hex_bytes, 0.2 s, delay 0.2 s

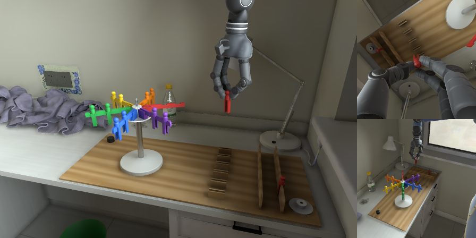R 158 251 756, -3 100 2, -66 -3 75, 2, tips 0 -13 175, 15 15 178, -15 7 175. Base. Camera 558, -1 41 91, 100 1 0

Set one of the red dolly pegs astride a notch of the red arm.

93DA187B87E580F9DCFFF800800800800800800800800800800800800
